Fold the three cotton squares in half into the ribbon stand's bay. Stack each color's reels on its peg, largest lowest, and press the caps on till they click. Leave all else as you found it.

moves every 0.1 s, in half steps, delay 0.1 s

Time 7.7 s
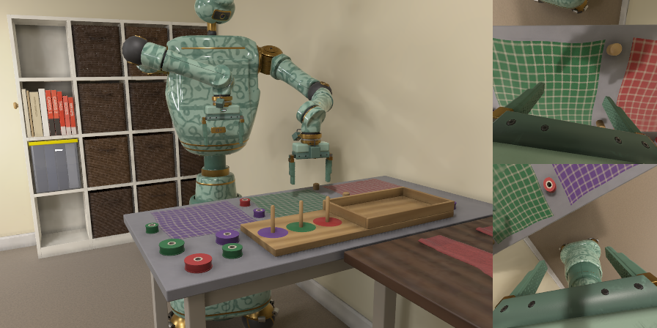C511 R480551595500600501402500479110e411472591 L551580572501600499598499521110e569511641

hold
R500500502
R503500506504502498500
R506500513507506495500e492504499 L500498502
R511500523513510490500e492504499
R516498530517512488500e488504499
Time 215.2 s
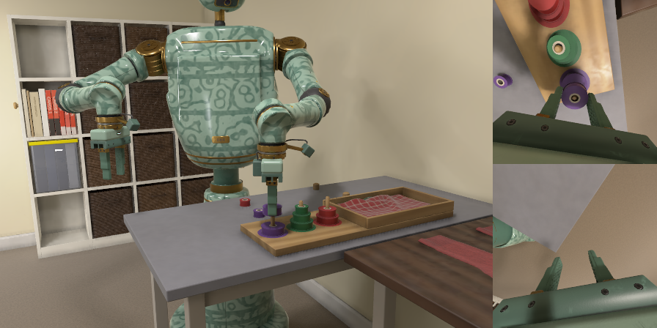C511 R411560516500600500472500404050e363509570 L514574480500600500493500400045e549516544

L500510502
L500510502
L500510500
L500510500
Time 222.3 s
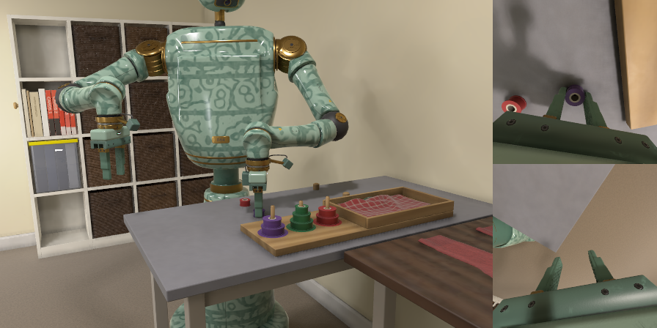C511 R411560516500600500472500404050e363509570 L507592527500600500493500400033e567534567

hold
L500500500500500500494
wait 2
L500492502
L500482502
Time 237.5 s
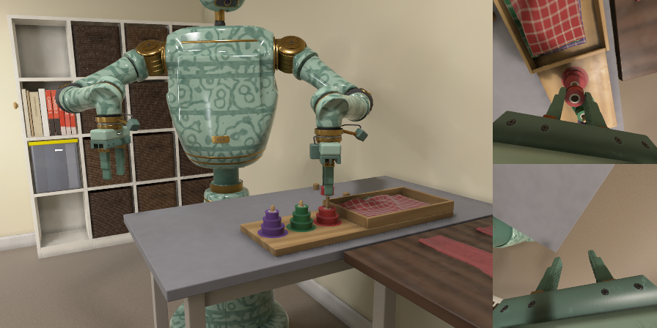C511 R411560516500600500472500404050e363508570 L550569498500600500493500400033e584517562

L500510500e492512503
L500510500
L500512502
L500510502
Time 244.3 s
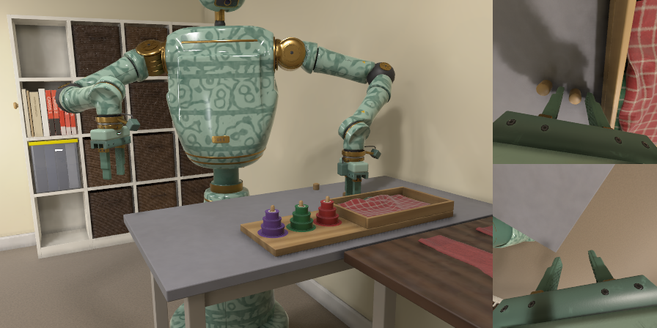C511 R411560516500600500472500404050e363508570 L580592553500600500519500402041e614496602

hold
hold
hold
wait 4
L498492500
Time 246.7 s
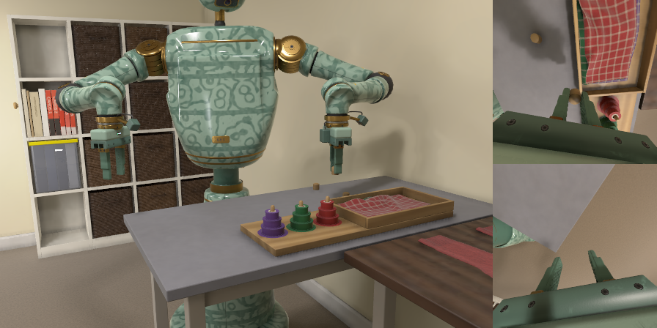C511 R411560516500600500472500404050e363508570 L560564531500600500512500401021e607506587

L440498437500506500500
L440500437498506500500
L440500437498508500500e437528441
L442498436498508500500e433524443
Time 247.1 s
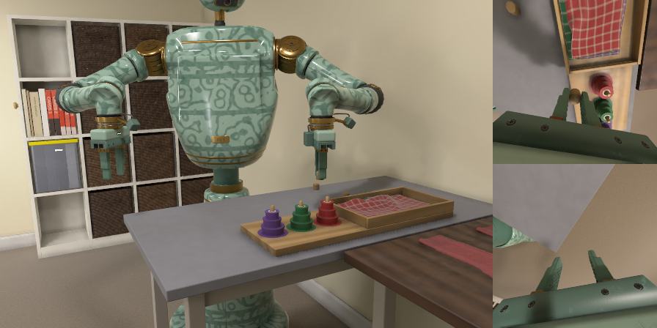C511 R411560516500600500472500404050e363508570 L547564517500600501507500400021e594515572

L440498437498508500500
L440500437500508500500
L442500436500508500500
L442500438498508502500
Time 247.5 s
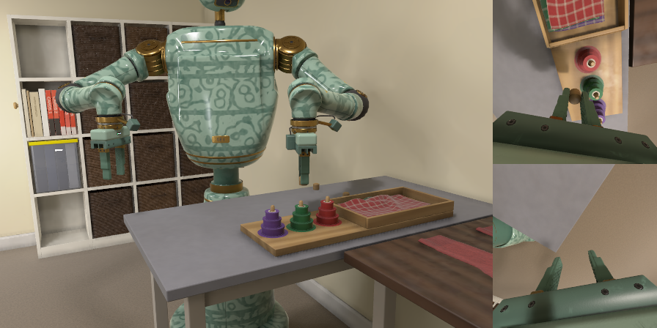C511 R411560516500600500472500404050e363508570 L534563502501600501500501400021e578518558

L443502440498508502500
L447504444498506500500
L452508449498504500500
L463514460
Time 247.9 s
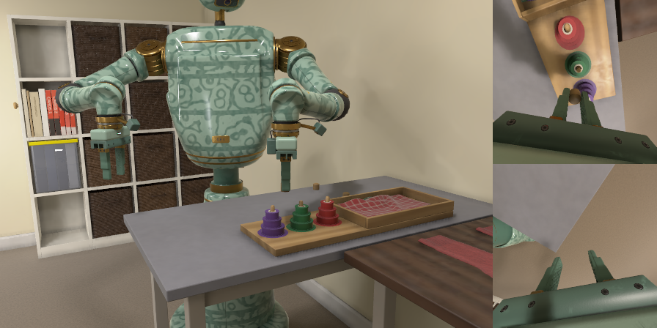C511 R411560516500600500472500404050e363508570 L521563488500600501494501400021e561516548

L472518471498502500500
L484516482
L491512489
hold
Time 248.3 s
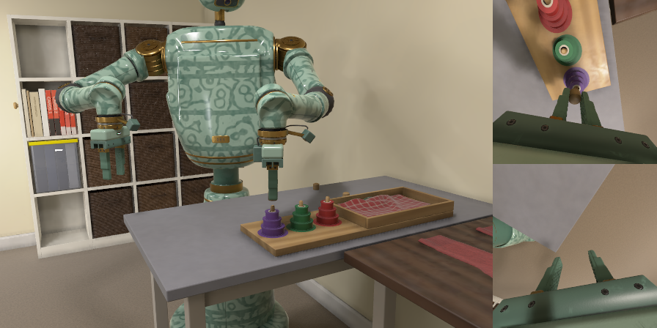C511 R411560516500600500472500404050e363508570 L514566481501600500492500400021e551514544

L500502500
hold
hold
hold
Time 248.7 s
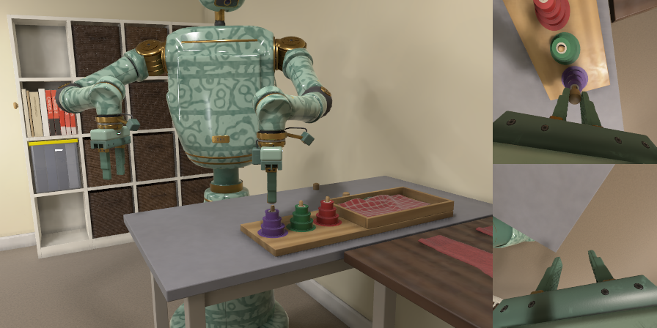C511 R411560516500600500472500404050e363508570 L514567480500600499492499400021e550514544

L502502500
L502504500502500502500
L500506502
L500506502
L502506502
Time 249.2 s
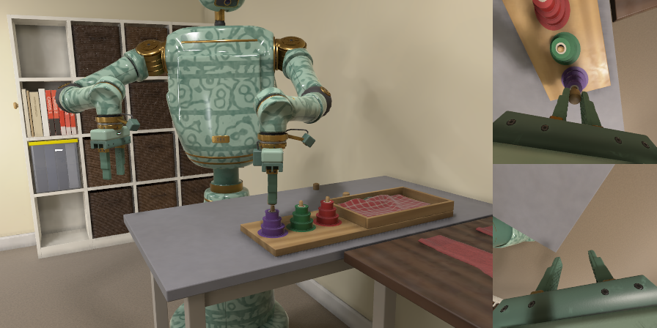C511 R411560516500600500472500404050e363508570 L514568480499600500492500400021e549514544

L500504502
L500504500
L500506500
L500506502
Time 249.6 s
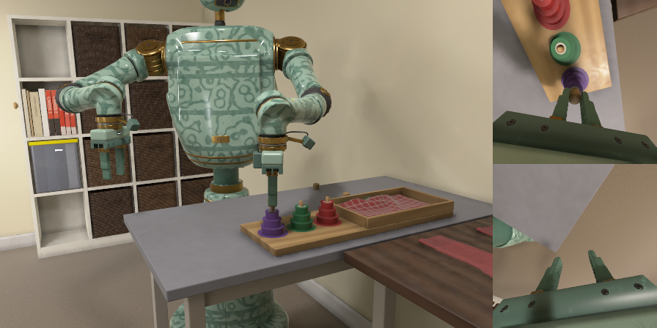C511 R411560516500600500472500404050e363508570 L514569480500600500492500400021e549515544

L500506502
L498508500
L498506500
L498506500
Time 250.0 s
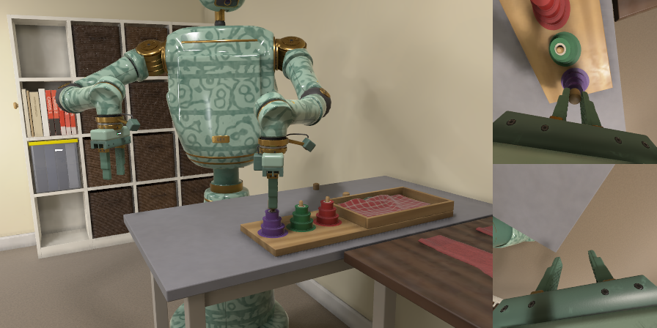C511 R411560516500600500472500404050e363508570 L514571480500600501492501400021e549515544

L498506500
L500500500
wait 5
L498500500
hold
L498502500
hold
L498504500
L498506500
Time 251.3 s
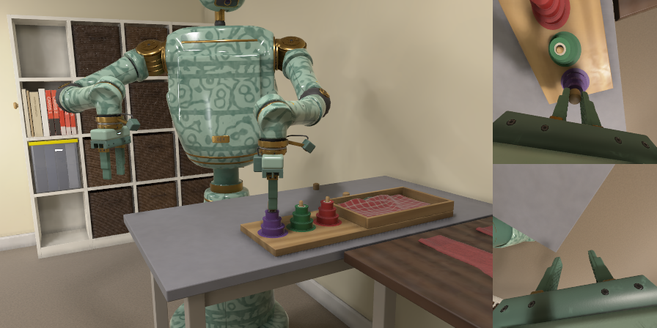C511 R411560516500600500472500404050e363508570 L514571480500600500492500400021e549516544

hold
L498508500
hold
L498510500
L498510500
hold
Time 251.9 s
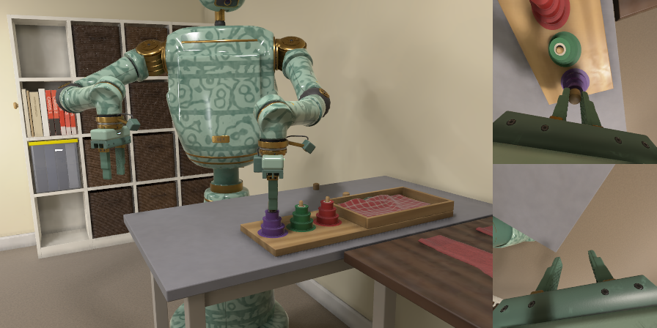C511 R411560516500600500472500404050e363508570 L515572480500600500492500400021e548516544

L498512500
hold
L498514500
L498516500
hold
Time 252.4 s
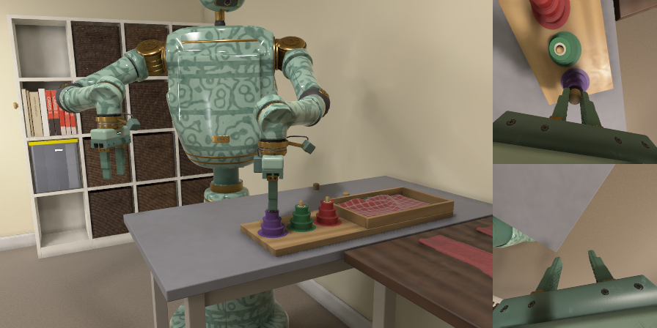C511 R411560516500600500472500404050e363508570 L514572480500600500492500400021e548516544

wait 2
L500510500
L500506500
L500504500
L500500500
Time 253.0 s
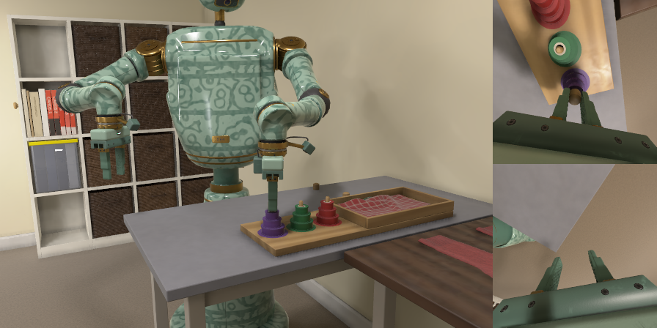C511 R411560516500600500472500404050e363508570 L514572480500600500492500400021e548516544

L500498500
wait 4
L500496500
hold
L500494500
hold
hold
L500498502
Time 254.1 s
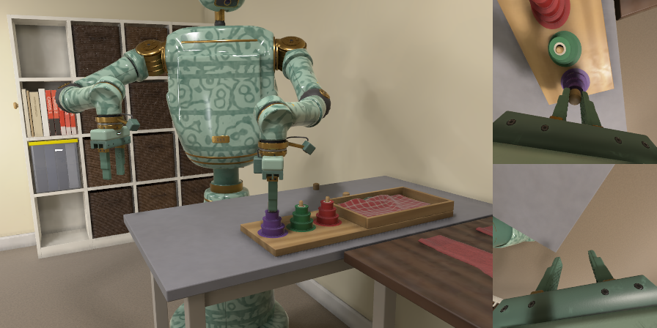C511 R411560516500600500472500404050e363508570 L514572480500600500492500400021e549516545

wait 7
L500498502500500500519
hold
hold
L500500500
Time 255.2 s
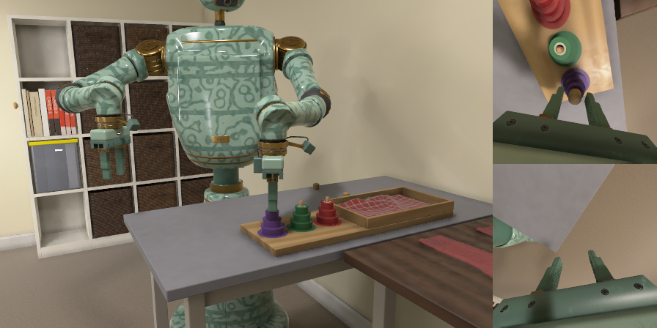C511 R411560516500600500472500404050e363508570 L514572480500600500492500400040e549516545

hold
hold
L500498502
L500490500
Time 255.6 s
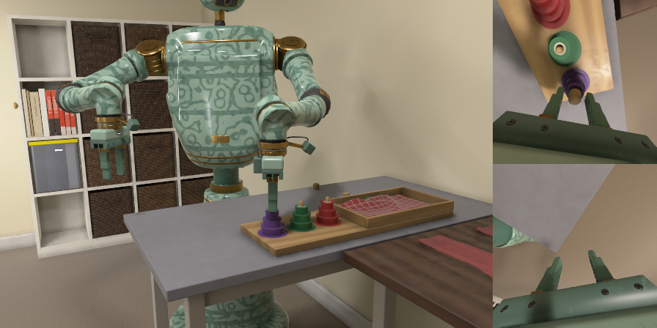C511 R411560516500600500472500404050e363508570 L514572480500600500492500400040e549516545

L500480500
L502468502
L504460504
L512462513500500498500
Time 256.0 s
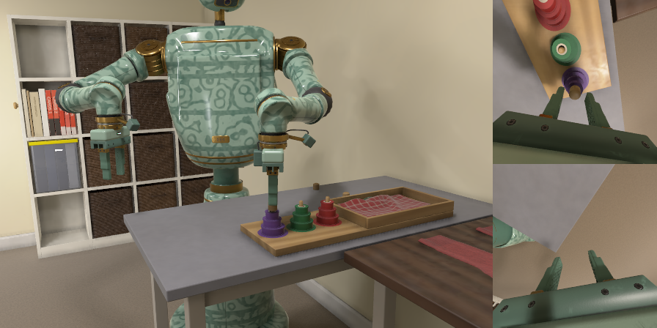C511 R411560516500600500472500404050e363508570 L515566481500600500493500400040e551514544

L523468525
L535478540500498500500
L542486551
L549492559500496500500
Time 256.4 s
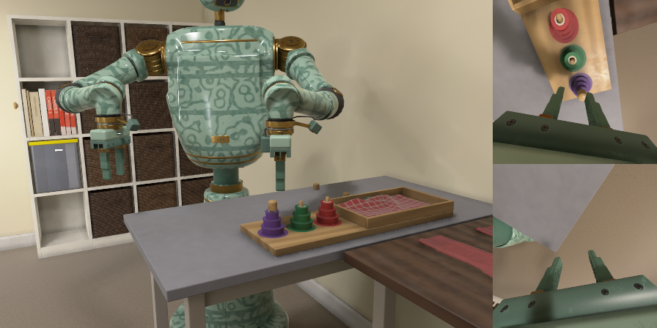C511 R411560516500600500472500404050e363508570 L520561487500600500493500400040e559515547

L554498566500494500500
L557504572502492500500
L559506574502492500500
L559506576502490500500
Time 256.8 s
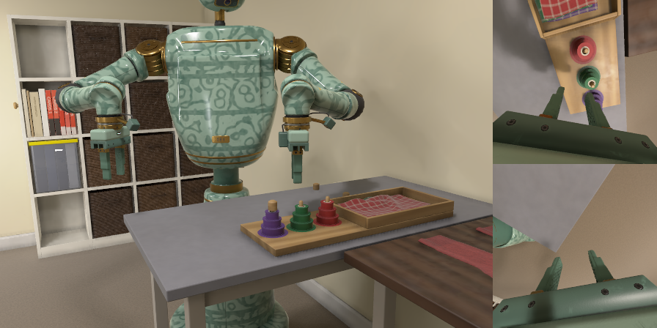C511 R411560516500600500472500404050e363508570 L534561504500600499499499400040e580517559

L559504578502490500500
L557504576502492500500
L557506576502492500500
L559506576500492500500
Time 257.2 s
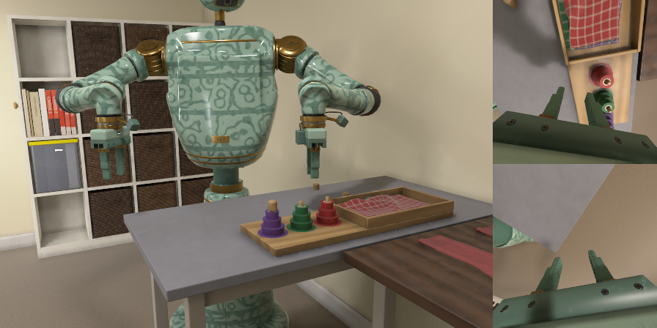C511 R411560516500600500472500404050e363508570 L545562519500600500505500400040e592515570

L559506574500492500500e557472576
L559506576502490500500
L559506576502490498500
L557506574502492500500
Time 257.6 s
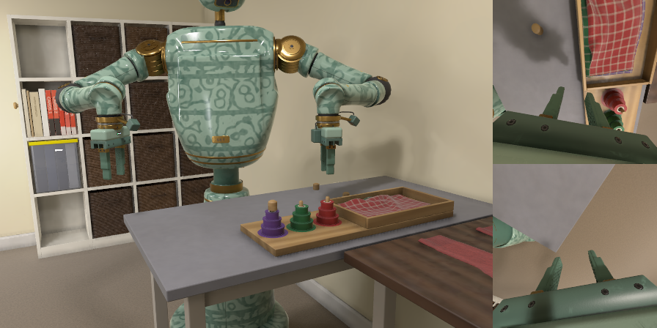C511 R411560516500600500472500404050e363508570 L559564538500600500513500401040e609505591

L557506574500494500500
L552510568500494500500
L544516565
L535528556502498500500
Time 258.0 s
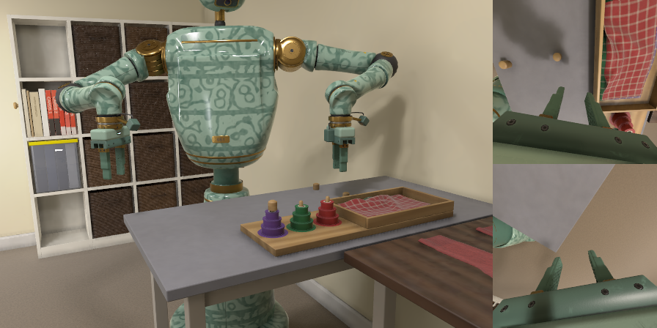C511 R411560516500600500472500404050e363508570 L570566551500600500518500402040e615488600

L528536549
L523540544500498500500
L521538540
L516528530
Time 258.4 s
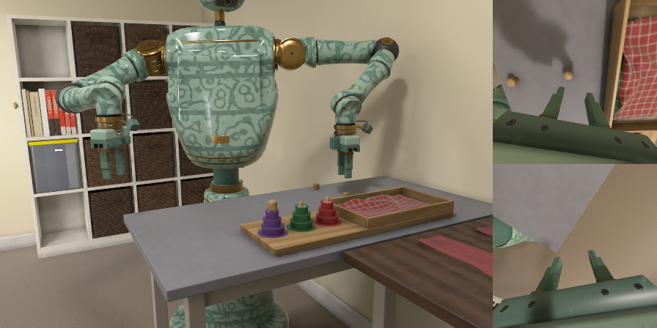C511 R411560516500600500472500404050e363508570 L576574562500600500519500402040e616476603

L509518521
hold
L500502504
hold
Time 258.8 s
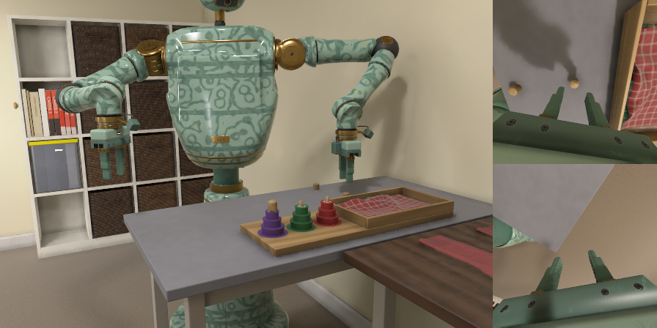C511 R411560516500600500472500404050e363508570 L578578566500600500519500402040e616475603

hold
L500506500
L502516500
L502528502500502500500
L500534502
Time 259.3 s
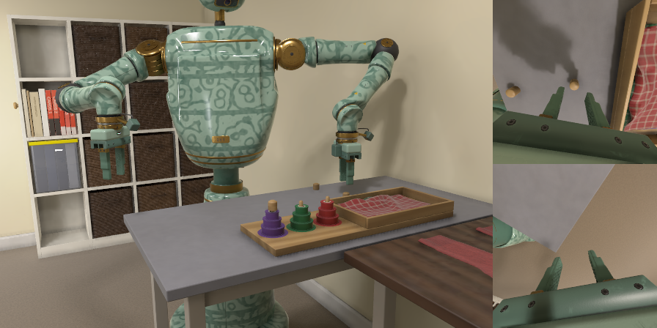C511 R411560516500600500472500404050e363508570 L578581566500600500519500402040e616477604

L500534502
L500530500
L500528500
L502526502
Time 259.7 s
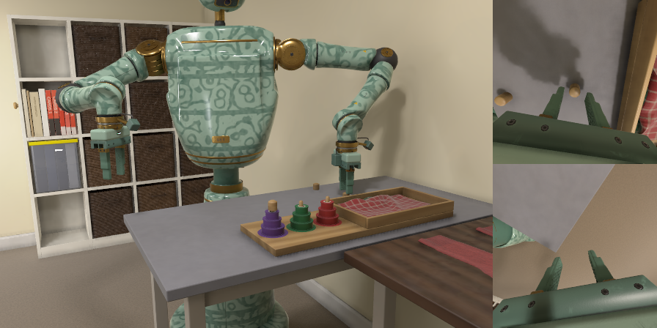C511 R411560516500600500472500404050e363508570 L578588566500600500518500402040e616484604

L500518502
L500512500
hold
hold
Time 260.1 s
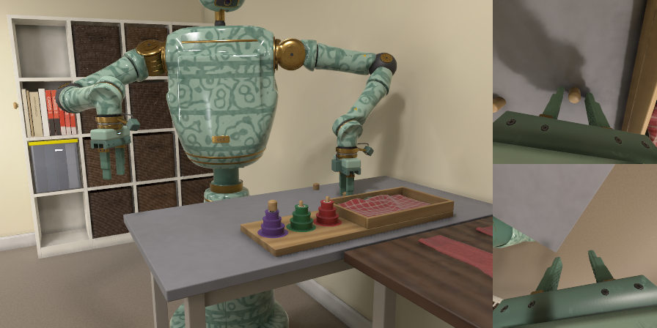C511 R411560516500600500472500404050e363508570 L578592566500600500518500402040e616488604

hold
L500500502500500502460
hold
hold
hold
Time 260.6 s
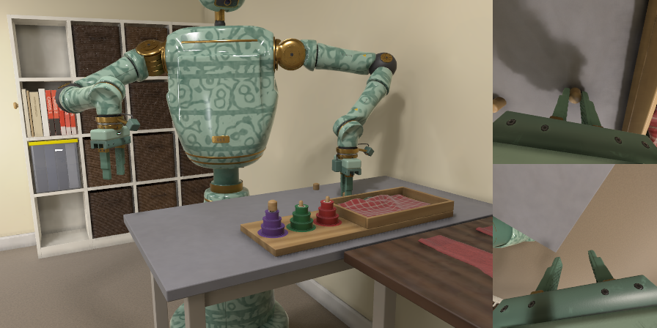C511 R411560516500600500472500404050e363508570 L578592566499600500518500402021e616488604

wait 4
L500492500
L500484500
L498472500
L498462498
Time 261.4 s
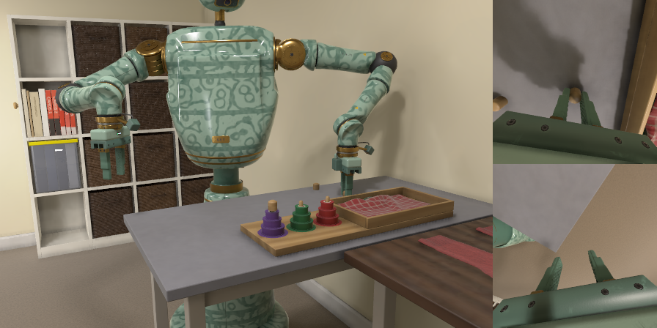C511 R411560516500600500472500404050e363508570 L578590566500600500518500402021e616487604

L498454496
L495450493
L490448485
L488446481
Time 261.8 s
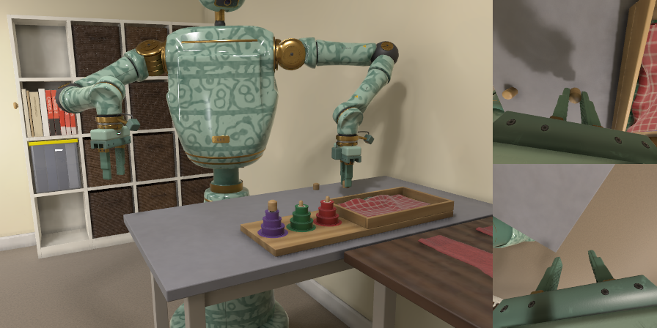C511 R411560516500600500472500404050e363508570 L578581565500600500518500402021e616478604

L485444478
L485446476
L480456468500502500500
L475468459500504500500
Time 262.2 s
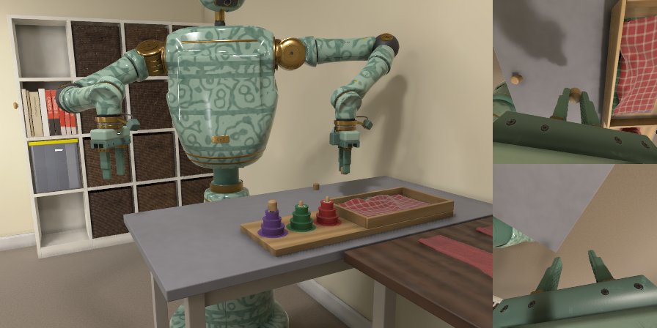C511 R411560516500600500472500404050e363508570 L574567559500600500518500402021e616474603

L467480445500504500500
L462492436498506500500
L460500430498506498500
L460500430500506498500
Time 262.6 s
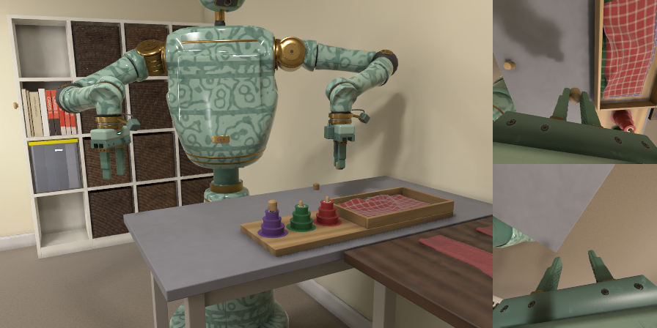C511 R411560516500600500472500404050e363508570 L566564547499600500513500401021e613497598

L457500429500508500500
L455498429498508500500
L456498431498508498500
L458498430500508498500
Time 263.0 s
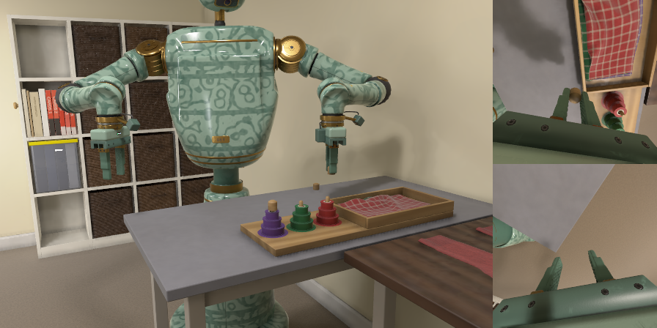C511 R411560516500600500472500404050e363508570 L556563530500600500507500400021e602512583

L458500430500508500500
L458500432498508500500
L458500430498508500500
L458500430498508500500
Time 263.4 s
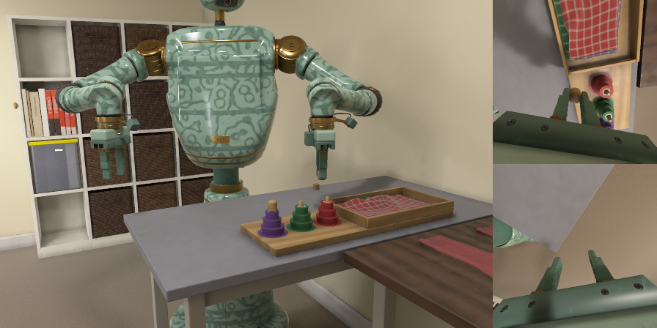C511 R411560516500600500472500404050e363508570 L548563516500600500501500400021e593517572

L458500432498508500500
L458500434498506500500
L462504438498506500500e437508457
L468510447e442508467
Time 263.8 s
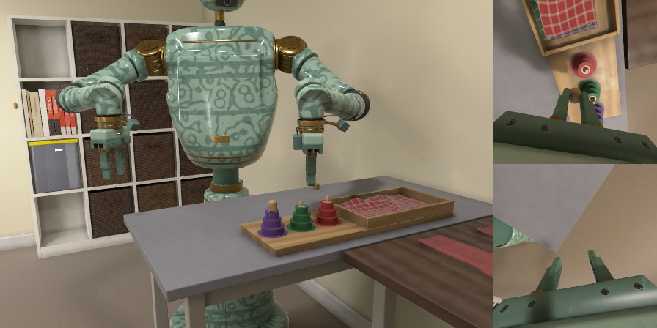C511 R411560516500600500472500404050e363508570 L538563501500600500495500400021e580518560

L475516461500502500500e453506477
L482520470
L490516481
L495510489498500500500
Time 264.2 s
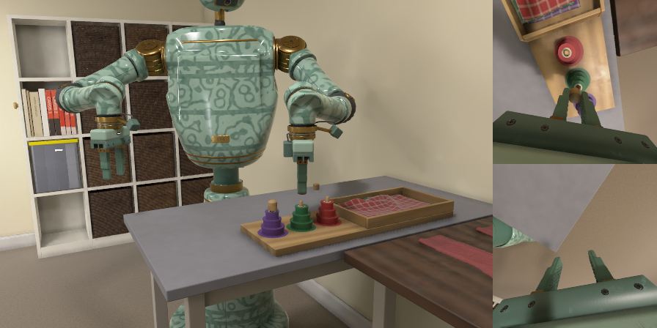C511 R411560516500600500472500404050e363508570 L532566490501600500493501400021e568519553

hold
L500502500
hold
hold
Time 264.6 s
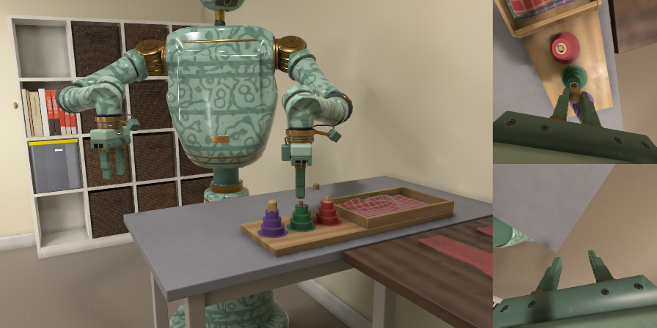C511 R411560516500600500472500404050e363508570 L531567489500600500493500400021e566520553

hold
L502502502
L502504504
L502504504
L502506502500500502500
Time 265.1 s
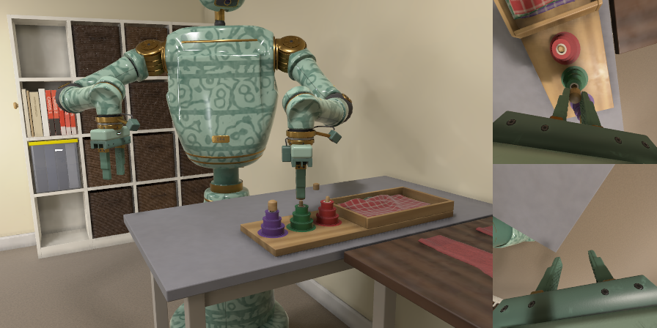C511 R411560516500600500472500404050e363508570 L532568489500600500493500400021e567520553

L500506502
L500506502
L500504500
L500504500
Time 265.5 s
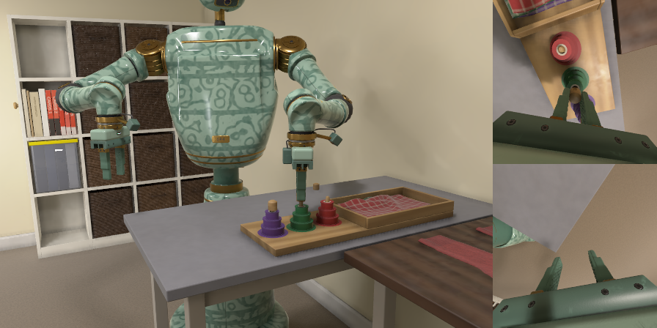C511 R411560516500600500472500404050e363508570 L532569489499600500493500400021e567521553

L500506500
L500506502
L500506502
L500506502
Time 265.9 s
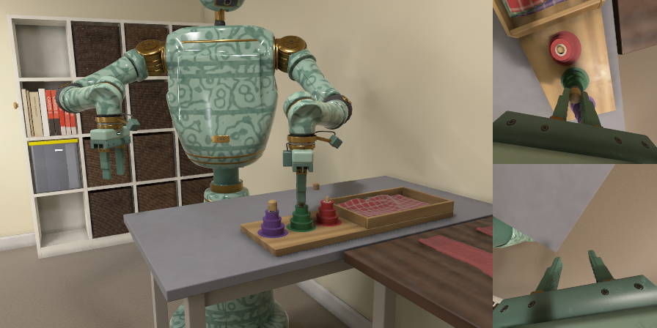C511 R411560516500600500472500404050e363508570 L532571489500600500493500400021e566521554

L500506500
L500506500
L500500500
hold
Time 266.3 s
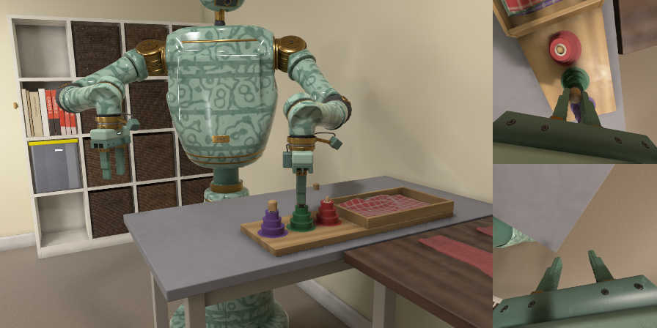C511 R411560516500600500472500404050e363508570 L532571489500600500493500400021e566521554

L500500502
hold
hold
hold
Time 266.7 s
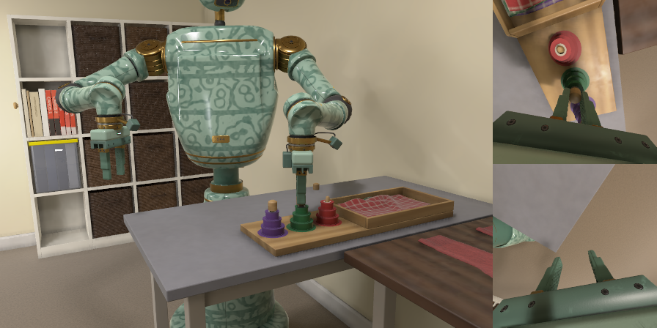C511 R411560516500600500472500404050e363508570 L532571489500600500493500400021e566521554

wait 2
L500502500
hold
L500504500
L500506502
hold
L500508502
L500510502
hold
L500510502
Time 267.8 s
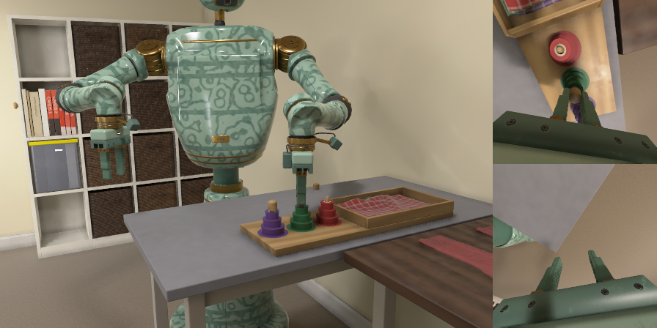C511 R411560516500600500472500404050e363508570 L532572489500600499492499400021e566522554

hold
L500512502
L500514502
hold
L500516502
hold
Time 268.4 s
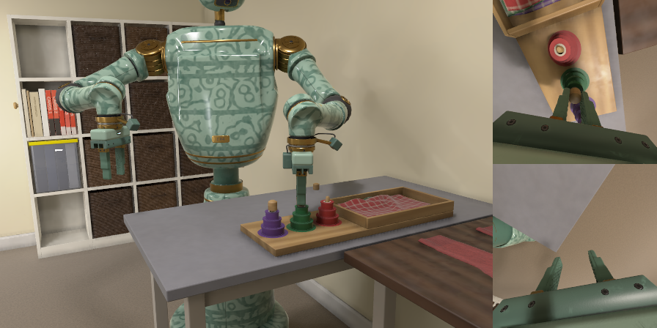C511 R411560516500600500472500404050e363508570 L532572489500600499492499400021e566522554

hold
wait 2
L500508502
L500506502
L500502502
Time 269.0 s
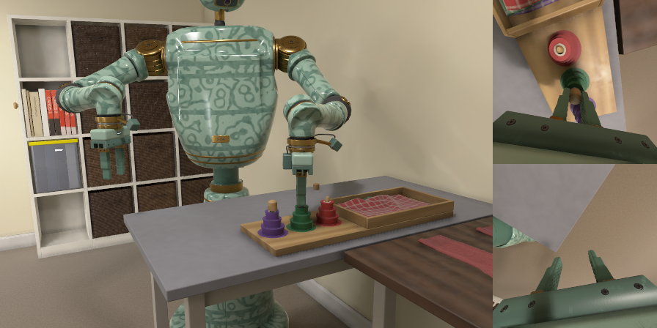C511 R411560516500600500472500404050e363508570 L532572489500600499492499400021e566522554

L500500502
L500498502
L500496502
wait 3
L500498502
hold
hold
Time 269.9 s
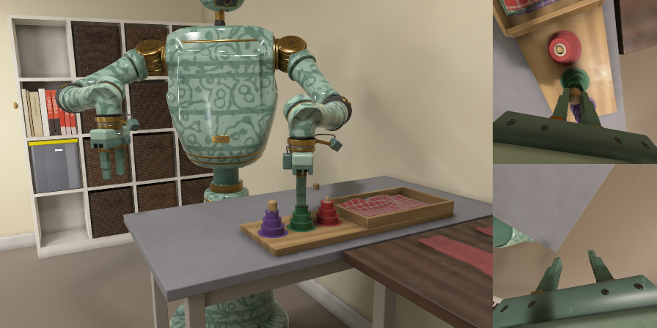C511 R411560516500600500472500404050e363508570 L532572489499600500492500400021e566522554

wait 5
L500498502500500500520
hold
hold
hold
L500500500
hold
hold
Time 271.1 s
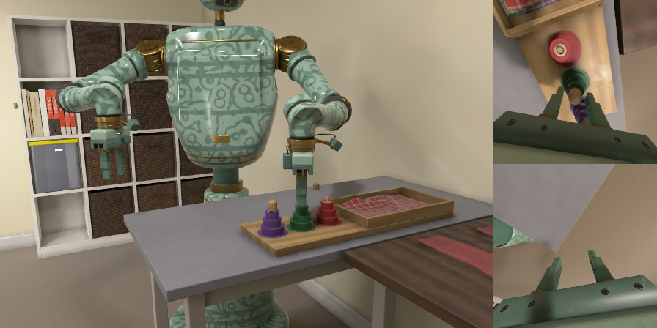C511 R411560516500600500472500404050e363508570 L532572489500600500492500400041e566522554

R500498500 L500496500
R500488500e498478498 L500486500e502482498
R500472502e496454498 L500470500e502462498
R500456502e496440500 L500454502e502448500
R500448502e498436500 L500448504e502444500
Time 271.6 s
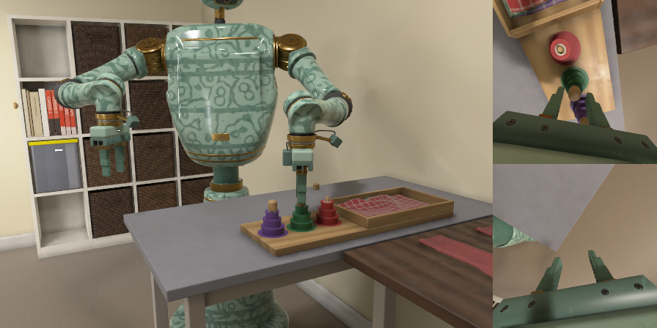C511 R411555516500600500472500404050e362500570 L532568489500600500493500400041e567514554

R500448502e498438500 L500450502e500446500
R500454500e500446502 L498456500e496452500
R500460500e502452502 L498460500e494454501
R500462500e502452502 L500460500e494454503
